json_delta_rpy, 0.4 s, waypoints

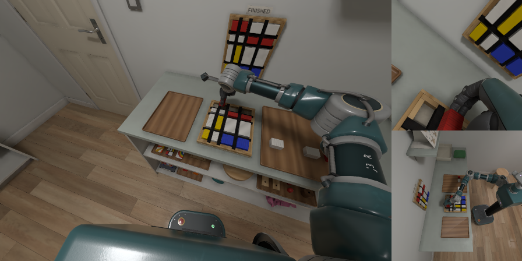R 672 -71 86, 0 0 -100, 98 -19 0, 36, tips 15 22 124, 24 73 125, 6 73 125, -10 44 56, -22 42 51. Base. Camera 127 6 556, 58 7 -81, 12 -99 0

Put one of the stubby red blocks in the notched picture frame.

{"arm": {"position": {"x": 20.5, "y": 31.8, "z": -22.7}, "rotation": {"roll": 0.1, "pitch": -0.3, "yaw": 0.0}, "grip": 0.22, "thumb": {"thumb_x": 1.6, "thumb_y": 17.2, "thumb_z": -3.7}, "index": {"index_x": -0.9, "index_y": -8.7, "index_z": -1.8}, "middle": {"middle_x": -0.2, "middle_y": -8.1, "middle_z": -2.1}, "ring": {"ring_x": -0.1, "ring_y": 0.2, "ring_z": -0.1}, "little": {"little_x": 0.6, "little_y": 0.1, "little_z": 0.6}}}
